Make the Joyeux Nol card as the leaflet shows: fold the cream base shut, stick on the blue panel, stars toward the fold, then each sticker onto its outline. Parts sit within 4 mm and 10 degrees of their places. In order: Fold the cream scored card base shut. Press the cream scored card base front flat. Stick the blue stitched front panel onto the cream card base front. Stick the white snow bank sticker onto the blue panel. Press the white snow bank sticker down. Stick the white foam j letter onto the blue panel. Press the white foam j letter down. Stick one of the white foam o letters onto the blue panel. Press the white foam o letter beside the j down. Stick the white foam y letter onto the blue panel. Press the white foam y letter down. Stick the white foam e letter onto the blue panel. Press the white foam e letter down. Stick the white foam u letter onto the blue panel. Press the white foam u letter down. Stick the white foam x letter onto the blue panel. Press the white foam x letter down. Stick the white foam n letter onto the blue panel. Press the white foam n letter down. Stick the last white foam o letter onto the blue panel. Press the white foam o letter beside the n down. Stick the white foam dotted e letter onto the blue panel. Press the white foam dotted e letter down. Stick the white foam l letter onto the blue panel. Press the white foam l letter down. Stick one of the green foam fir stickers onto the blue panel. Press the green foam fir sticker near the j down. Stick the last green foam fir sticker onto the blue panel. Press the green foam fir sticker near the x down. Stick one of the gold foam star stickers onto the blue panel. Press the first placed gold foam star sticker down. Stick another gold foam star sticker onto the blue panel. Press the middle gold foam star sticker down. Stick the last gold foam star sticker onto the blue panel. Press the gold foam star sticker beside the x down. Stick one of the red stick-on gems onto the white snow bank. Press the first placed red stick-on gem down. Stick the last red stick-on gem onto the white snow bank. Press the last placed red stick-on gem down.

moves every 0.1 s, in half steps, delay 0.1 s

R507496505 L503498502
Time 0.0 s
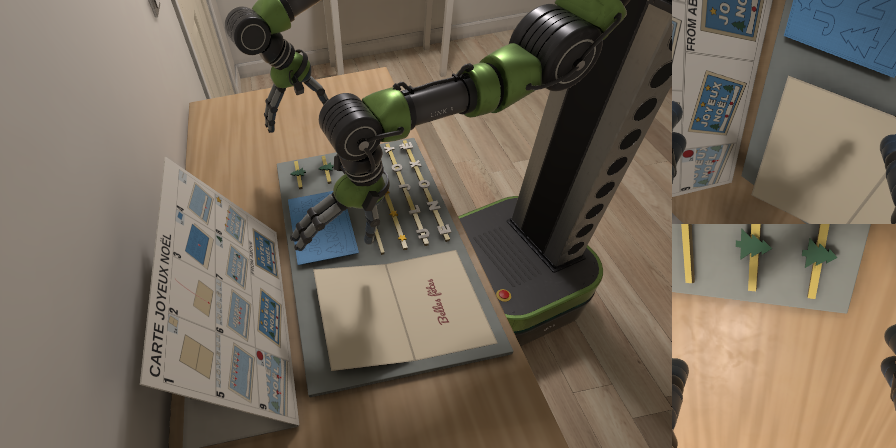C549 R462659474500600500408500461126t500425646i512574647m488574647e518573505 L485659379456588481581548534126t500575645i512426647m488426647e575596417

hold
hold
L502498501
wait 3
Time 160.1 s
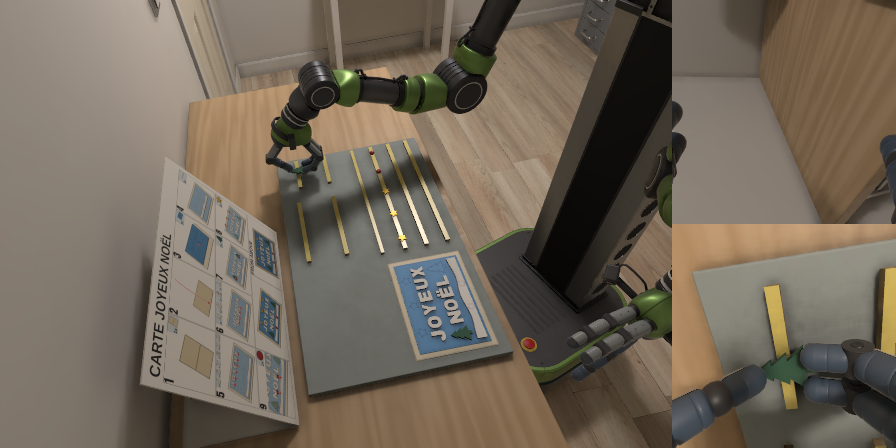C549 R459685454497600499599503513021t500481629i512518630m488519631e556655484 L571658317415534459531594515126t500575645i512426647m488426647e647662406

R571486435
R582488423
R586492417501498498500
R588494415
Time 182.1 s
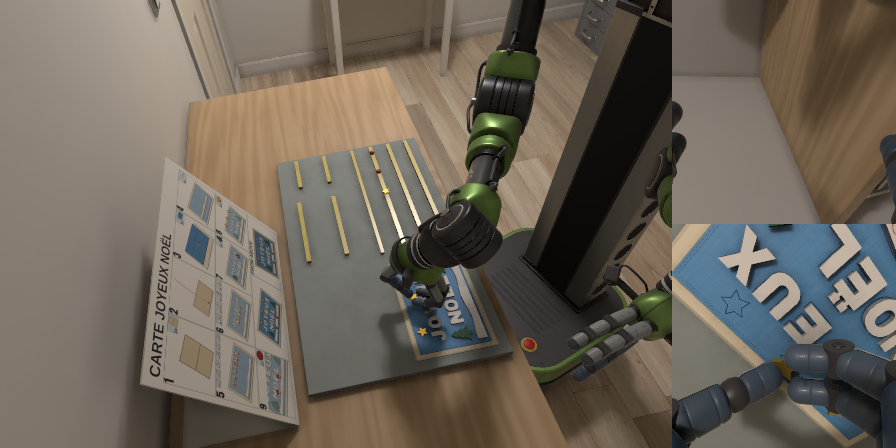C549 R518686362499600501589501454001t500490630i512509631m488509631e566634434 L571658317415534459531594515126t500575645i512426647m488426647e647662406

hold
hold
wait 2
R502502501
R502508501
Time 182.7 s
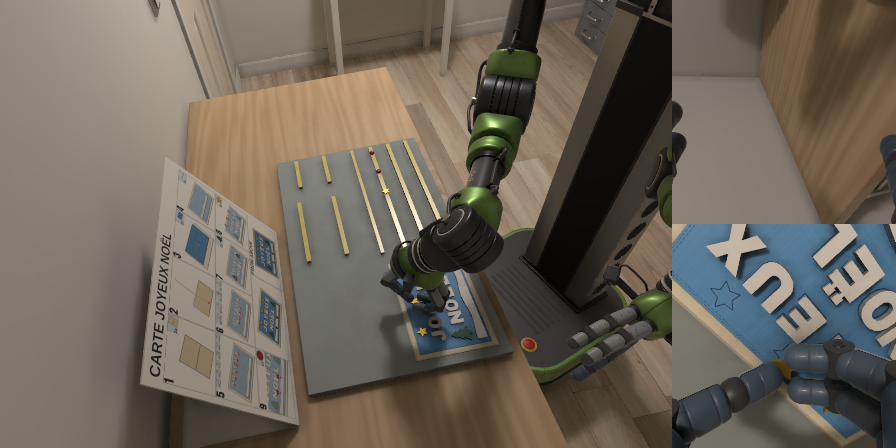C549 R518686360499600500589501454001t500490630i512509631m488509631e566633433 L571658317415534459531594515126t500575645i512426647m488426647e647662406

R502510501
R500510503
R500506503
hold
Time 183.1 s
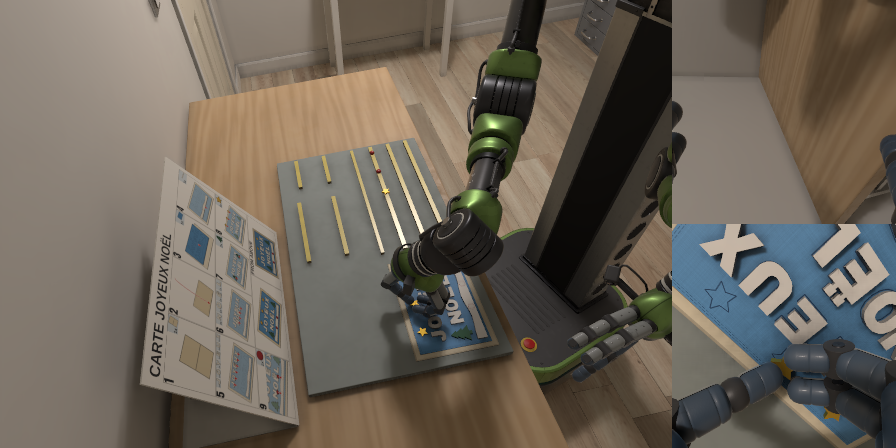C549 R518688360499600500589501454001t500490630i512509631m488509631e566633433 L571658317415534459531594515126t500575645i512426647m488426647e647662406

hold
hold
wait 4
Rt500502499i500499499m500499499
Rt500501500i500499500m500499500
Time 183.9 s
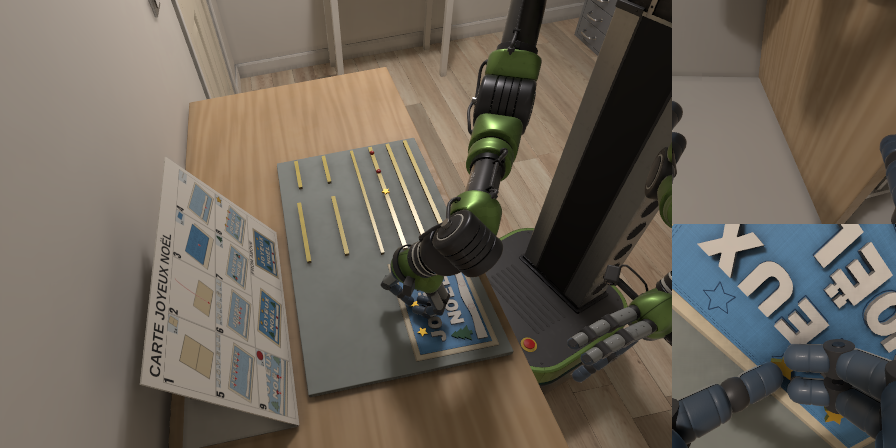C549 R518689360499600500589501454001t500490630i512509631m488509631e566633433 L571658317415534459531594515126t500575645i512426647m488426647e647662406

Rt500498500i500502500m500502500
Rt500497500i500503500m500503500
Rt500495500i500505500m500505500
Rt500494500i500506500m500506500
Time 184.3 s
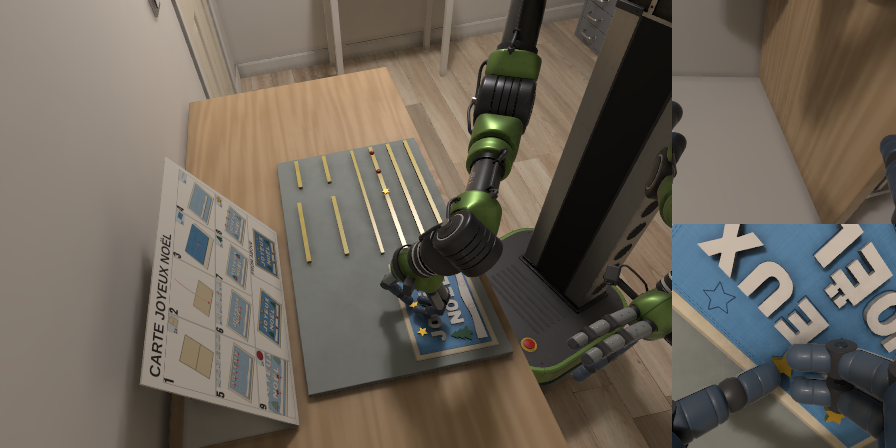C549 R518689360499600500589501454005t500488630i512511631m488511631e566633433 L571658317415534459531594515126t500575645i512426647m488426647e647662406

Ri500504500m500504500
hold
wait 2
R500496503
R500490503
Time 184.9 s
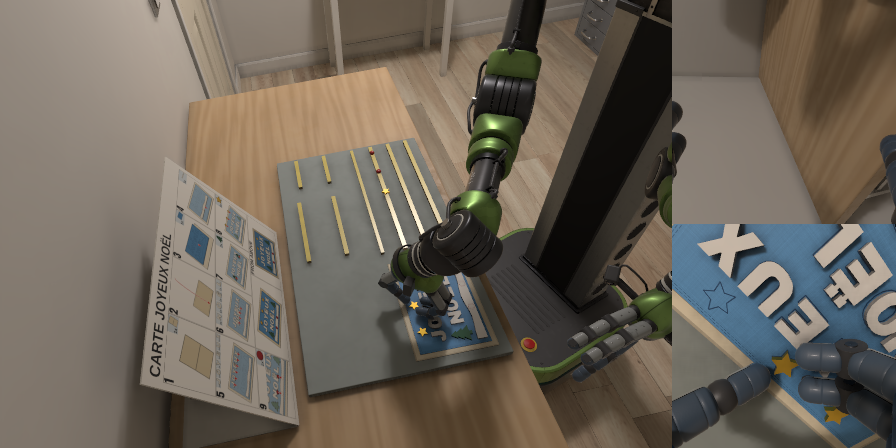C549 R518689360499600500589501454015t500483630i512515631m488515631e566633433 L571658317415534459531594515126t500575645i512426647m488426647e647662406

R506488502497500493500
R517490497492500484500
R521496495490500480500
R515502496
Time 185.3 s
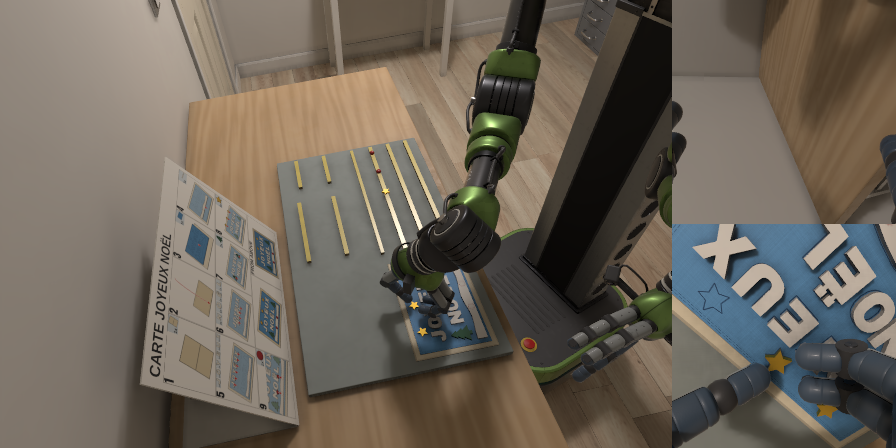C549 R520687360505600498589495455015t500483630i512515631m488515631e566633433 L571658317415534460531594515126t500575645i512426647m488426647e647662406

R507508500
R503514502
R502514501
hold
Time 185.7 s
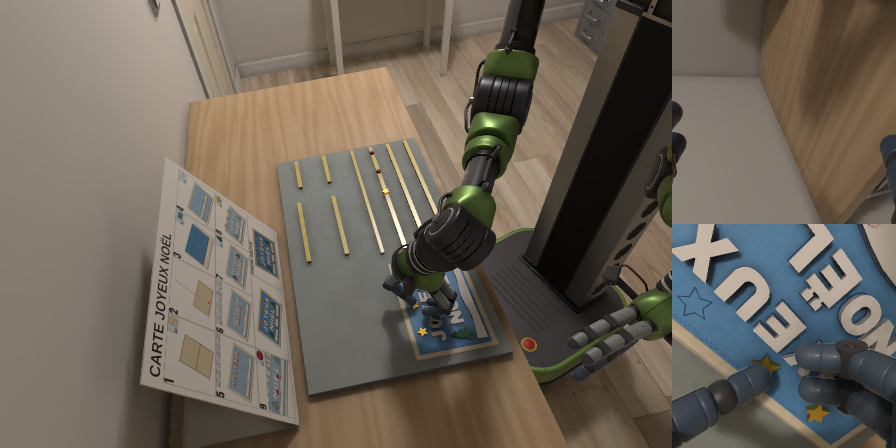C549 R521688359509600495589490455015t500484629i512515631m488515631e565633434 L571658317415534460531594515126t500575645i512426647m488426647e647662406

hold
Rt500499501
hold
Rt500498502
R503500502
R503488502
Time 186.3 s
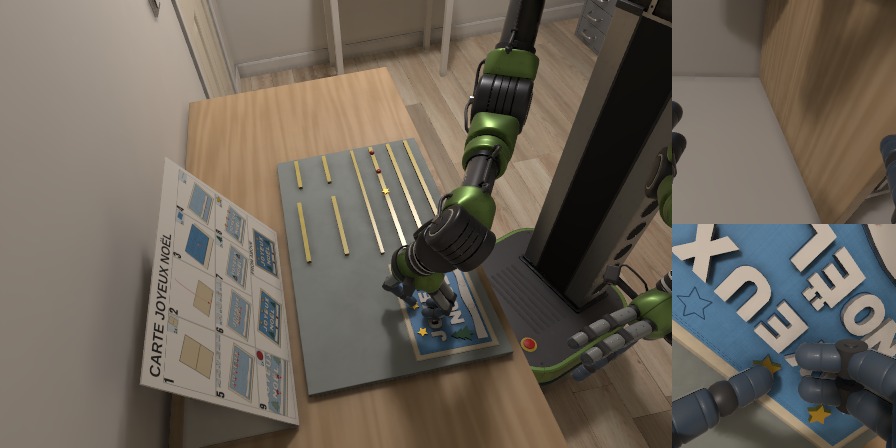C549 R521689359508600495589490455014t500485628i512515631m488515631e565633433 L571658317415534460531594515126t500575645i512426647m488426647e647662406

R501476516t500497503
R496464537t500498502
R490460569t500500499
R485466600t500501499
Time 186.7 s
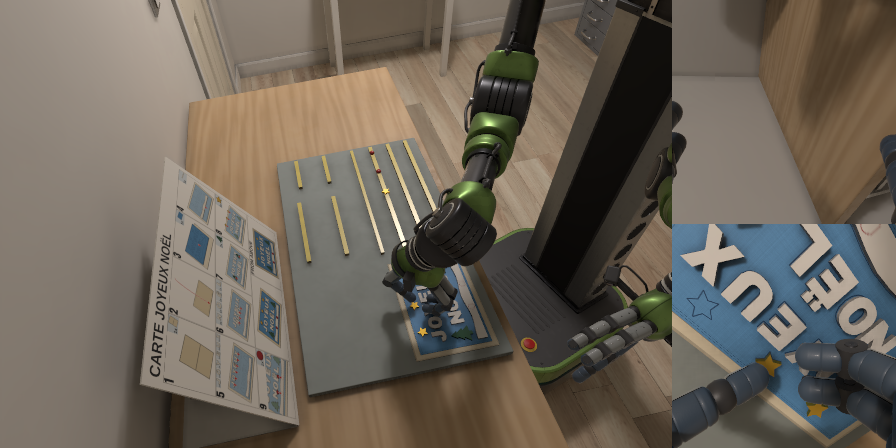C549 R521686361509600495589490455016t500482631i512515631m488515631e565635435 L571658317415534460531594515126t500575645i512426647m488426647e647662406

R482476622502500504500
R480484631504498505500
R481490634504498508500
R481496634506500509500
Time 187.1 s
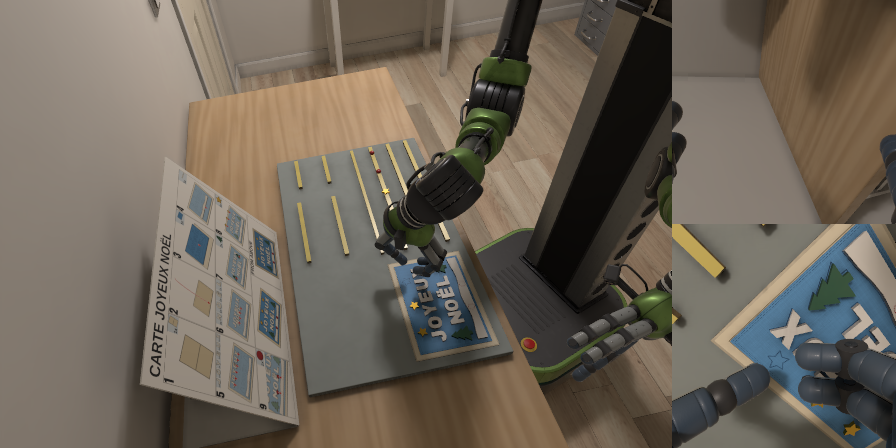C549 R518681380507600496589492455015t500483630i512515631m488515631e567646449 L571658317415534460531594515126t500575645i512426647m488426647e647662406

R480500635506500509500
R480502635506500509500
R480504635505500506500
R480508635505500506500
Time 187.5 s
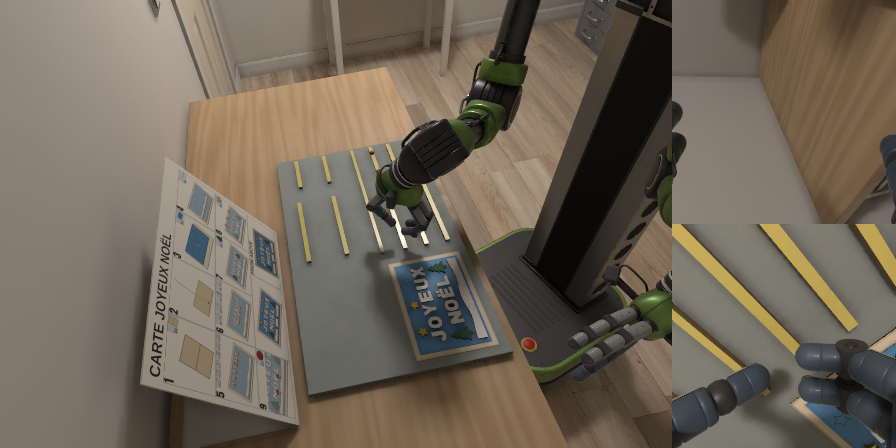C549 R515680404502600498589498455015t500483630i512515631m488515631e572655466 L571658317415534460531594515126t500575645i512426647m488426647e647662406

R481512626
R483514610
R487516587
R491514565
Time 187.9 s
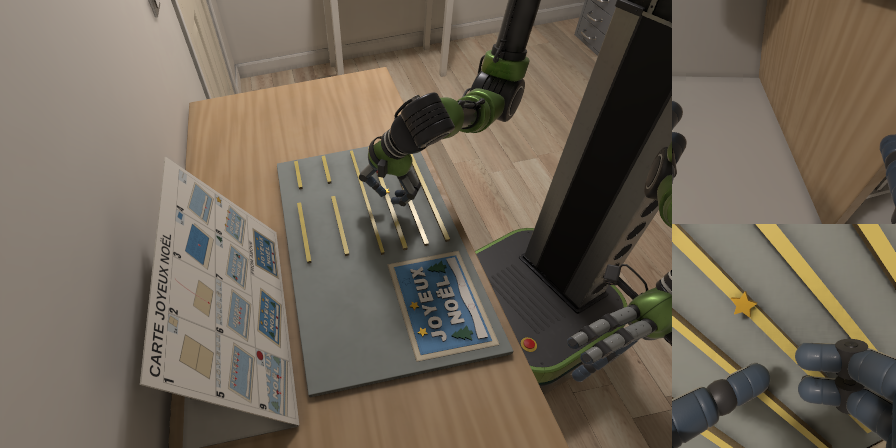C549 R511682426499600500589501455015t500483630i512515631m488515631e578660480 L571658317415534460531594515126t500575645i512426647m488426647e647662406

R495512541
R498506520
hold
hold
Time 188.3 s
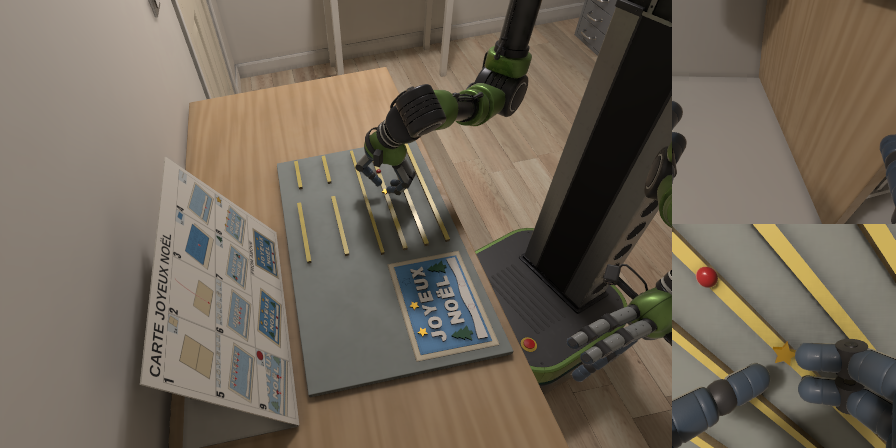C549 R510684435499600500589501455015t500483630i512515631m488515631e581661485 L571658317415534459531594515126t500575645i512426647m488426647e647662406

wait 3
R502500501
hold
hold
R502508501
R502516501500498500500
R502520501
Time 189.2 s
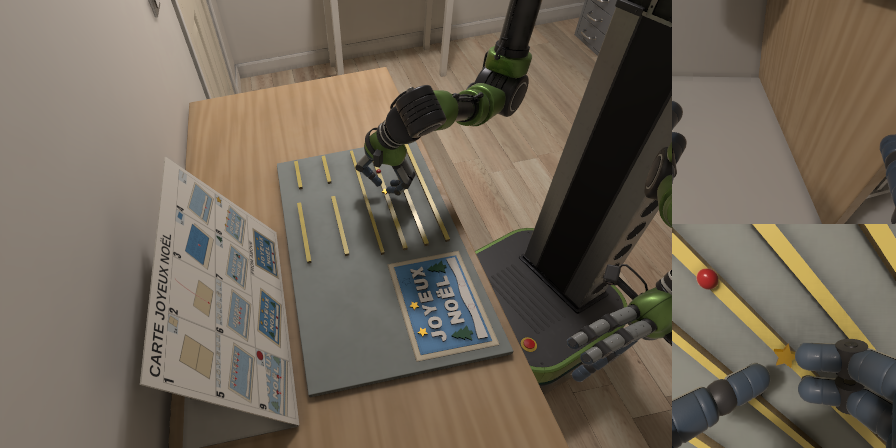C549 R510685435499600501589501455015t500483630i512515631m488515631e581661485 L571658317415534459531594515126t500575645i512426647m488426647e647662406

R502516501
R502510501
hold
hold
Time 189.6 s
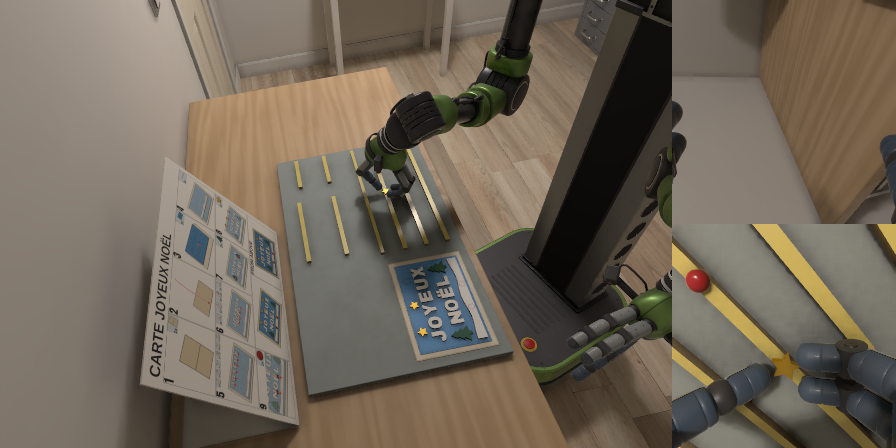C549 R510688435499600501590501456015t500483630i512515631m488515631e582661486 L571658317415534459531594515126t500575645i512426647m488426647e647662406

hold
Rt500505500i500495500m500495500
hold
Rt500505500i500495500m500494500
Rt500505500i500494500m500494500
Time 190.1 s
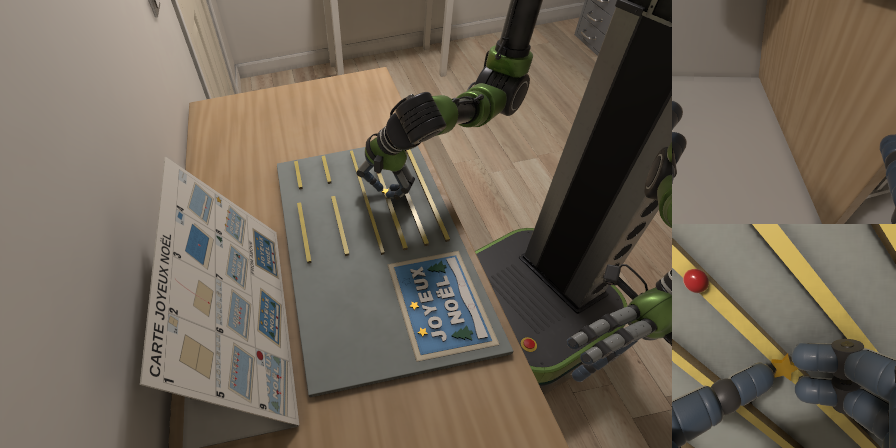C549 R510688435499600501590501456009t500486630i512512631m488512631e582661486 L571658317415534459531594515126t500575645i512426647m488426647e647662406

Rt500505500i500495500m500494500
Rt500505500i500494500m500495500
Rt500501499i500498499m500498499
Rt500503497i500497497m500497497
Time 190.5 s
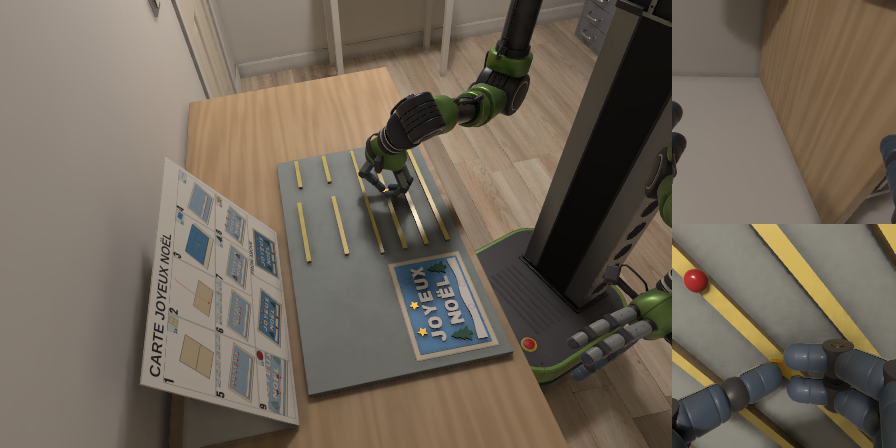C549 R510688434499600501590501456001t500490631i512508632m488508632e582661486 L571658317415534459531594515126t500575645i512426647m488426647e647662406

hold
hold
Ri500497498
hold
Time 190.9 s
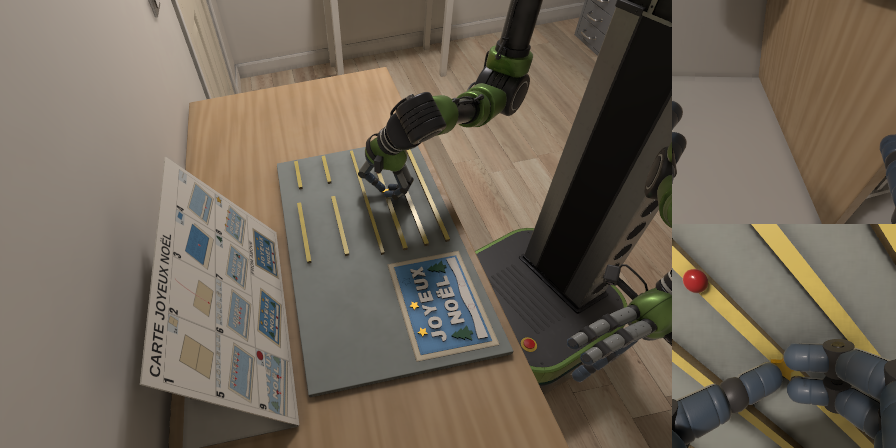C549 R510688434499600501590501456002t500490630i512509631m488509631e582661486 L571658317415534459531594515126t500575645i512426647m488426647e647662406

hold
R502492501
R502486501
R502474494
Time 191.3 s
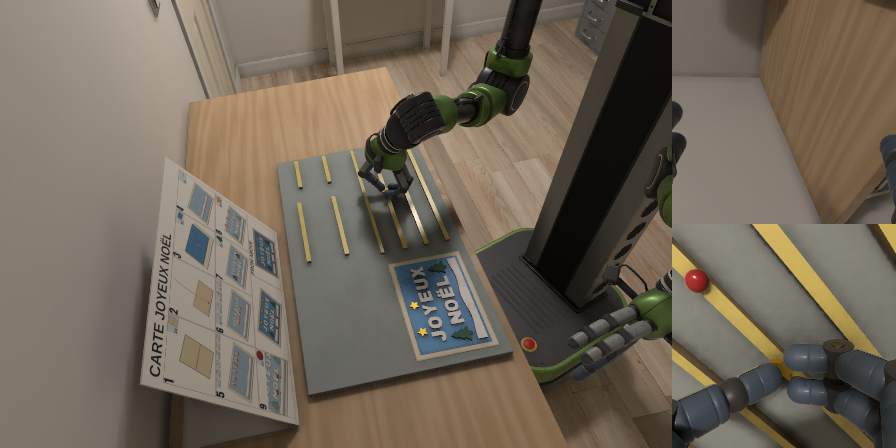C549 R510688435499600501590501456002t500490630i512509631m488509631e582661486 L571658317415534459531594515126t500575645i512426647m488426647e647662406

R504468481
R506468457
R509476433
R512484408
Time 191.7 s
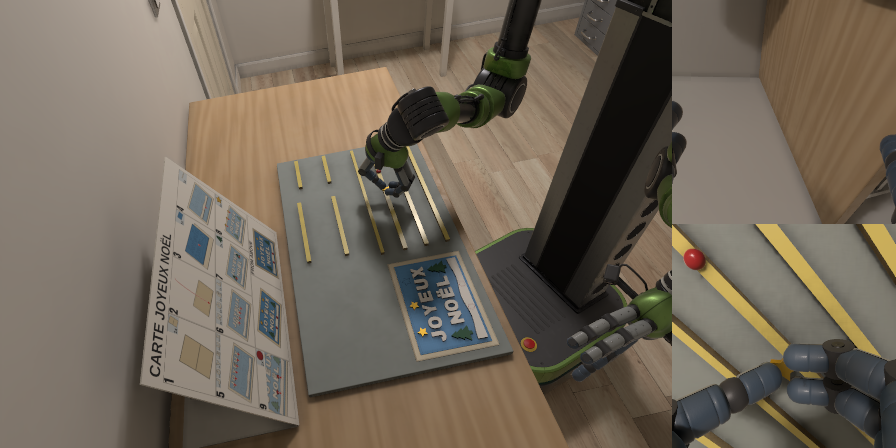C549 R510683430499600501590501456002t500490630i512509631m488509631e579660483 L571658317415534459531594515126t500575645i512426647m488426647e647662406

R515490390498502499500
R516494381
R515498378
R515502378500502500500
